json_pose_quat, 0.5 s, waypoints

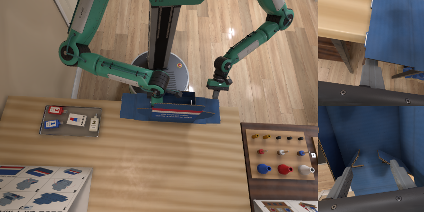R 506 -129 938, 1 0 -100, 99 -15 1, 69. L 493 212 833, 69 -13 -71, -17 -99 1, 0. Base. Camera 821 -217 1791, -32 11 -94, 13 99 7
{"right": {"position": [0.506, -0.129, 0.938], "rotation": [0.003, 0.760, 0.650, 0.005], "gripper": 0.069}, "left": {"position": [0.493, 0.212, 0.833], "rotation": [0.036, 0.921, -0.079, 0.379], "gripper": 0.000}, "base": [0.000, 0.000, 0.000]}

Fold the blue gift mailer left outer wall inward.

{"right": {"position": [0.506, -0.133, 0.923], "rotation": [0.001, 0.762, 0.648, -0.004], "gripper": 0.072}, "left": {"position": [0.494, 0.210, 0.833], "rotation": [0.035, 0.922, -0.079, 0.378]}}
